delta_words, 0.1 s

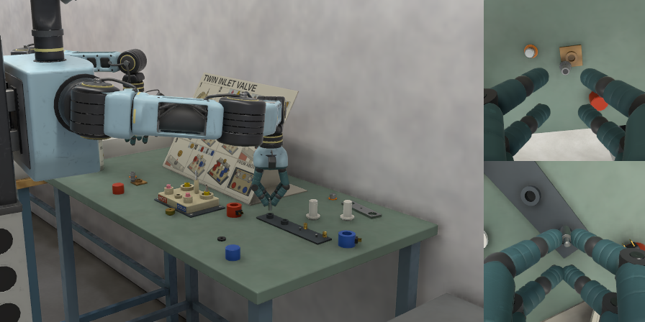R 67 526 1544, 0 100 0, -100 0 -1, 5, tips 19 -8 131, 19 12 132, -19 5 131, -19 -8 131. L -309 447 1858, 0 100 0, 51 0 -86, 26, tips 19 21 131, 19 -21 131, -19 -21 131, -19 21 131. Base. Camera 1354, 0 27 96, 100 1 0

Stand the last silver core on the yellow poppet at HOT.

R right 1 up 6 tipaway 0 close 5t500505498i500492497m500494498r500505498 L right 0 open 1t500500500i500500500m500500500r500500500 B500500500
